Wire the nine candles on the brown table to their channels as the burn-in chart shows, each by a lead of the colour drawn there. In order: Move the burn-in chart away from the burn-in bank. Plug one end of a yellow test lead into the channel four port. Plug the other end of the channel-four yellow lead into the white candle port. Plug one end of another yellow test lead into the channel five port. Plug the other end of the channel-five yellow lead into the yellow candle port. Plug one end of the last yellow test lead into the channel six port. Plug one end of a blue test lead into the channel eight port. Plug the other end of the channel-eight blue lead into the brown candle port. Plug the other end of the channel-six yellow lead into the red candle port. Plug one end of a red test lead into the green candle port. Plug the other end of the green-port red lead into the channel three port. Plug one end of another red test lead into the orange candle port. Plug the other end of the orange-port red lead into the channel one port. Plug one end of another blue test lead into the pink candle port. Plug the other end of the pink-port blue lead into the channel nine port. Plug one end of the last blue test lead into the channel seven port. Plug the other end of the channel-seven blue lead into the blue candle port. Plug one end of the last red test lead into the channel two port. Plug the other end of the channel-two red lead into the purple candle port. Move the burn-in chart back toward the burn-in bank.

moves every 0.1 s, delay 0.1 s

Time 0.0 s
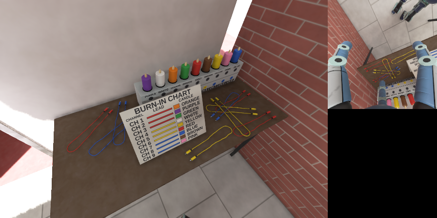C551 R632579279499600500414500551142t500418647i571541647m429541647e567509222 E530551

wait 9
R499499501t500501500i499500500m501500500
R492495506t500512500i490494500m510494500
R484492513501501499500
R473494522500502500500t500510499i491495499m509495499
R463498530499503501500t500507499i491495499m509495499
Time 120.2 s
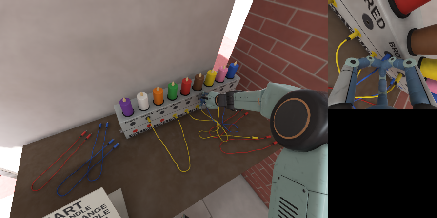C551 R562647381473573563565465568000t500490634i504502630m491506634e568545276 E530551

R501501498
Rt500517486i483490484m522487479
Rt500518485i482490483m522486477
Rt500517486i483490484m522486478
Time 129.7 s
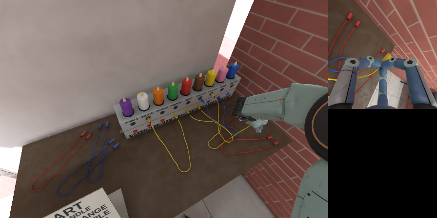C551 R622636338572565526555471421001t500491633i505503630m492506633e568533265 E530551

R468489506504474493500t500513490i488493490m516489485
R468492507504473496500t500515489i486492488m518488483
R467495508504472498500t500516488i485491486m520487481
R467498508503473500500t500516487i484490485m521486480
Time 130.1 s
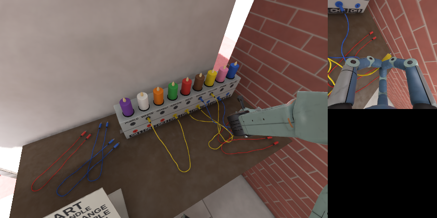C551 R608631342560556556579469446001t500491633i505503630m492507633e564525257 E530551

R466500508502474502500t500517486i483490484m521486478
R466502509501474503500i483489484m522485478
R467504509500474504500t500518485i482489483m522485477
R467505510499475503500
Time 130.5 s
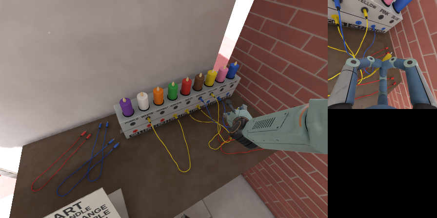C551 R592631346533556576594473479000t500491633i504503630m492507634e564522253 E530551

R466506511497475503500
R466508511496474502500
R467509512495475500500
R466511513494475498500
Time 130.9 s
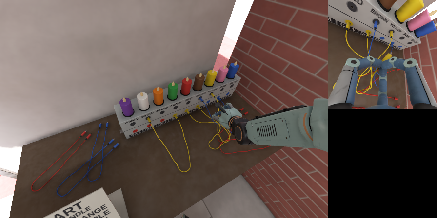C551 R576635350502560580596476516000t500491633i504503630m492507634e566523254 E530551

R464512514493475496500
R463514516493475493500
R463516518494475491500
R465516519496478491500
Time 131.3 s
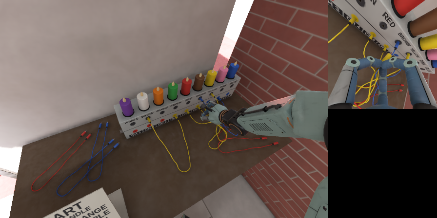C551 R559640356480569569581472552000t500492633i504503630m492507634e565527259 E530551

R467516520498482492500
R475512519499488495500
R484508516500493498500t500515488i486491487m519487481
R493503510501497499500t500513490i487492489m517488484
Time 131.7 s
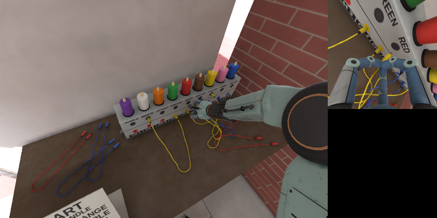C551 R547646364471574561564467570000t500491633i504503630m492507634e562534268 E530551

hold
R500500500
hold
R500500500
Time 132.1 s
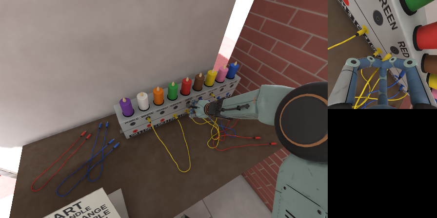C551 R546647365471573561563466570000t500491633i504503630m492506634e561536270 E530551

hold
R500500501
R499499504500502499500
R498499507
R498499507
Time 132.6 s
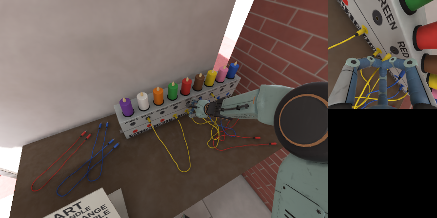C551 R545647366472574562563466570000t500491633i505503630m492506634e561536270 E530551

R497500506499501500500
R497500505
R497500505
R497500507t500514489m518488483
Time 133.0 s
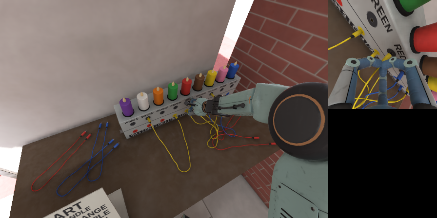C551 R544647369473574561564466569000t500491633i504503630m492506634e560537271 E530551

R496500508t500516487i485491486m520487480
R495500509t500517486i483490484m522486478
R495499510t500518485i482489482m523485476
hold
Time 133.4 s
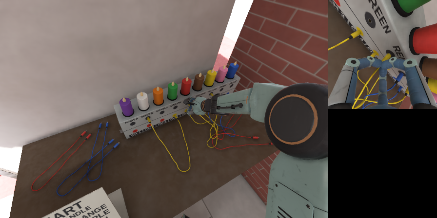C551 R543647371473574561564466569000t500491633i504503630m492506634e559538272 E530551

Ri482489483
R499500503
R501500500
R501500498
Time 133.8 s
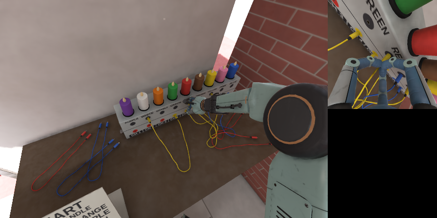C551 R543647371473574561564466569000t500491633i504503630m492506634e559538272 E530551

R501500498m522486477
R501500498t500515489i486492488m519488483
Rt500516487i485491486m520487480
Rt500518485i483489483m522486477
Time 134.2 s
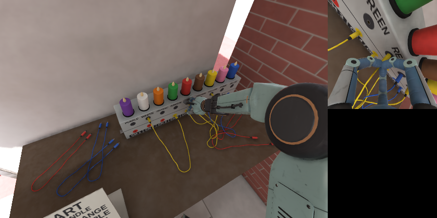C551 R544647370473574561564466569000t500491634i504503631m492506634e559538271 E530551

Rt500519484i481488481m523485475
Rt500518485i482489483m522485477
R501500499t500509491i491494490m514490485
Rt500496497i504501498m500498494
R503499496t500489499i512506502m491503498
R505497491t500488500i512507503m489504499
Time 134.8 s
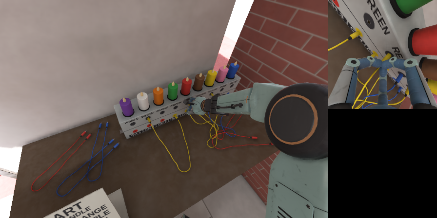C551 R544647370473574561564466569000t500491634i505503630m492507634e559538272 E530551

R506493488
R507489486t500498500m497502501
R510486484500501500500
R517485482500504501500
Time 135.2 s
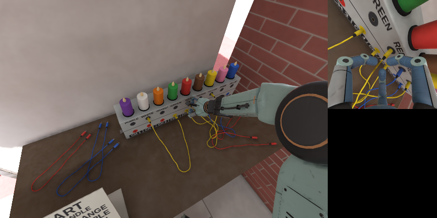C551 R546644366473574562564466569024t500479633i517510633m482510632e560534268 E530551

R529486479500510504500
R537490478500515507500
R540495479501520510500
R538500483503522511500
